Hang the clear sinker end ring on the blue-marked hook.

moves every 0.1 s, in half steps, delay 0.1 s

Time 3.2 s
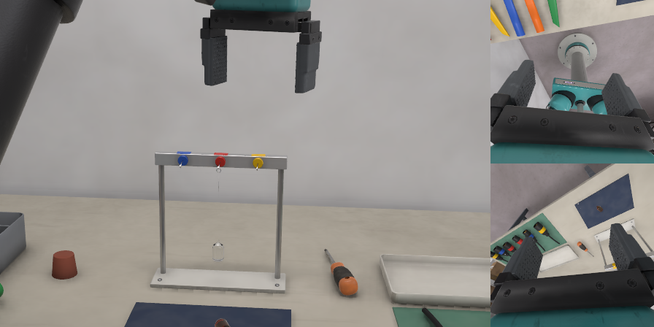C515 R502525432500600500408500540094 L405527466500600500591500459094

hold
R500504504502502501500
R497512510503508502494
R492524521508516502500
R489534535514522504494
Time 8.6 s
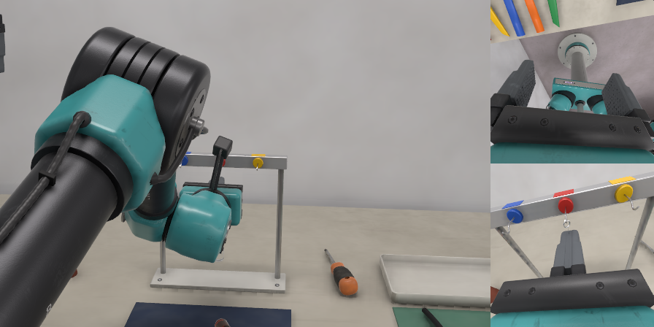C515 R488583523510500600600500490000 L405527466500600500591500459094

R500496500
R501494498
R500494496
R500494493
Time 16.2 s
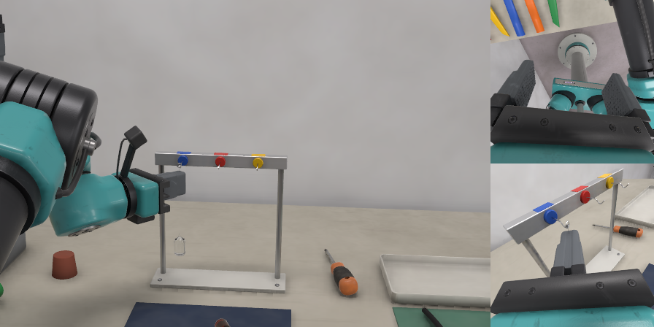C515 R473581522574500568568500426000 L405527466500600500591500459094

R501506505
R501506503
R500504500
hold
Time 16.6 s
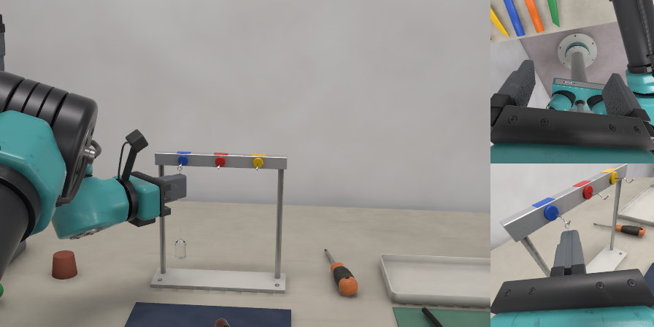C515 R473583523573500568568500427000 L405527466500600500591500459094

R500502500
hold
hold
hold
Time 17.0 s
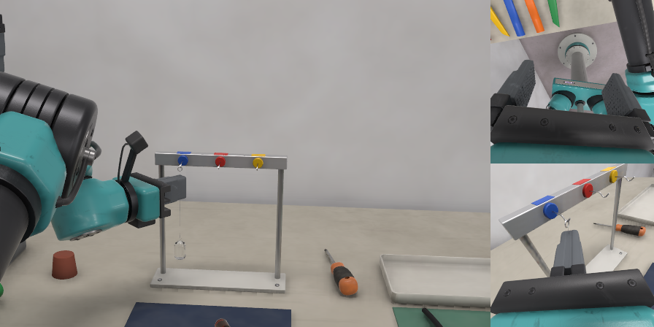C515 R473583523573500568568500427000 L405527466500600500591500459094

hold
hold
hold
hold
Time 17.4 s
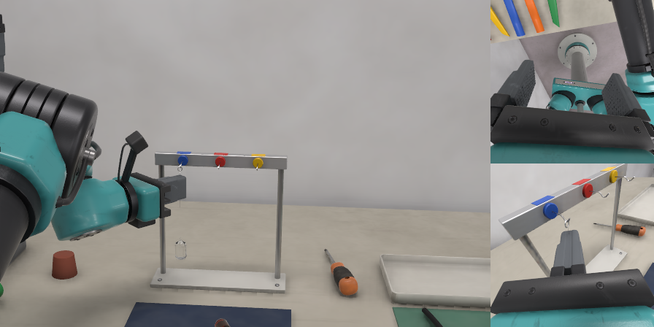C515 R473583523573500568568500427000 L405527466500600500591500459094

hold
hold
hold
hold
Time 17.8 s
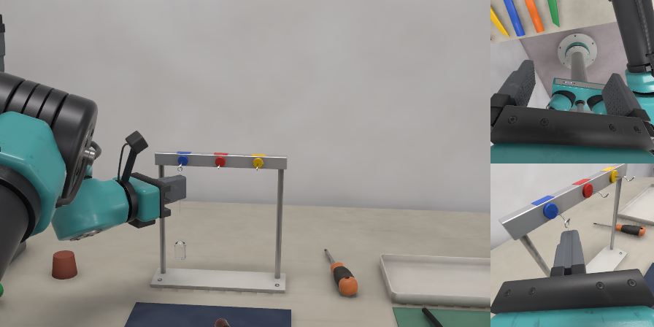C515 R473583523573500568568500427000 L405527466500600500591500459094

hold
hold
hold
R500500500500500500514
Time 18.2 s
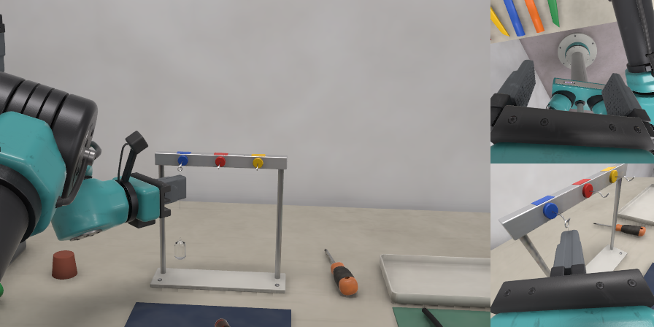C515 R473583523573500568568500427000 L405527466500600500591500459094

hold
hold
hold
R500500500500500500514
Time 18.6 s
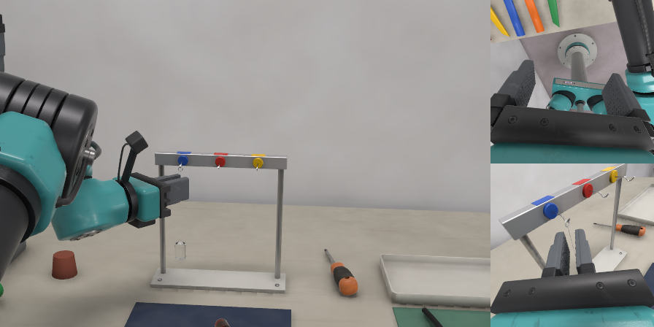C515 R473583523573500568568500427014 L405527466500600500591500459094

R497500498
R494500494500500500519
R486498488
R477494480500500500519
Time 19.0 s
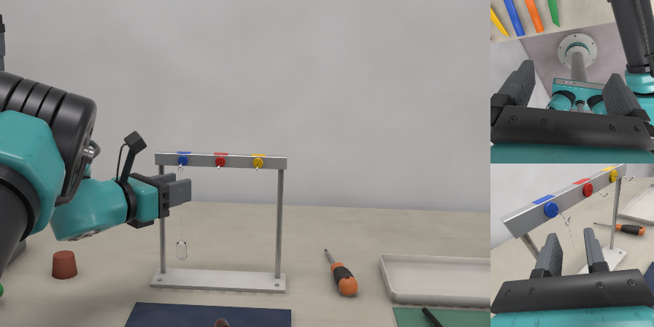C515 R472583522573500568568500427037 L405527466500600500591500459094

R467486469
R461480464500500500520
R463476465
R465474468500500500520
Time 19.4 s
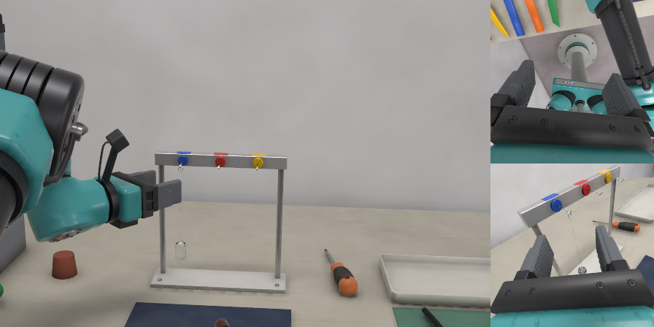C515 R465580516573500568568500427064 L405527466500600500591500459094

R473476475
R483484486
R492490493
hold
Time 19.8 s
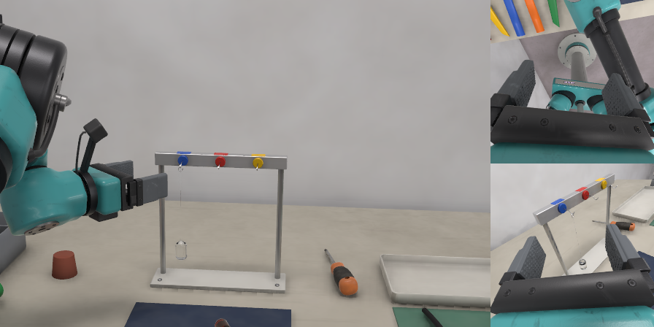C515 R459575511573500568568500427084 L405527466500600500591500459094

hold
hold
hold
hold
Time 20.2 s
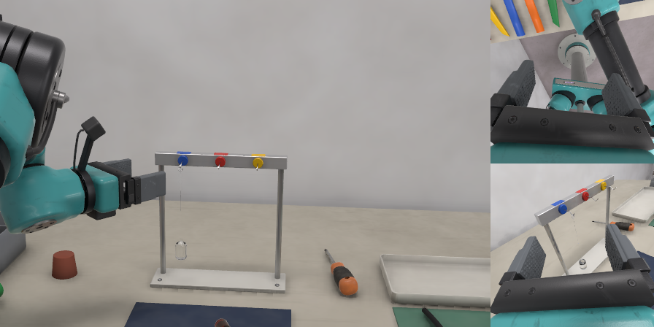C515 R459575510573500568568500427084 L405527466500600500591500459094

hold
hold
hold
hold
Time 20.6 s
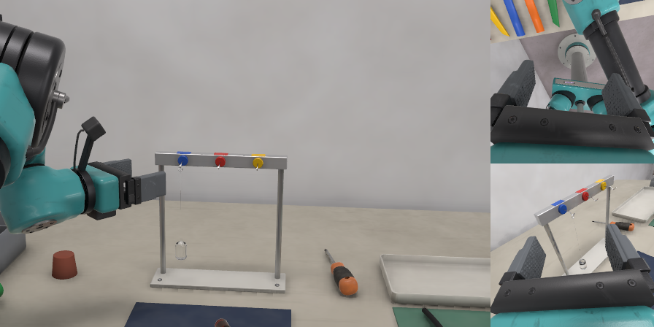C515 R459575510573500568568500427084 L405527466500600500591500459094

hold
hold
hold
hold
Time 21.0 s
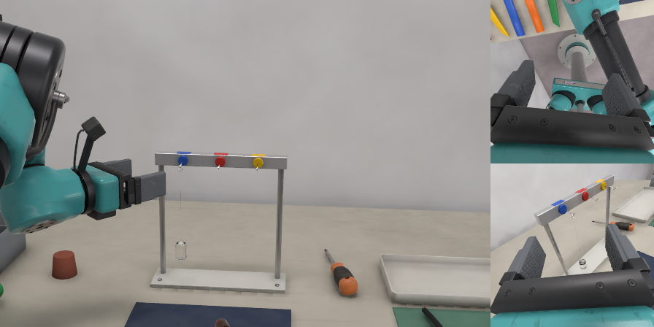C515 R459575510573500568568500427084 L405527466500600500591500459094

done
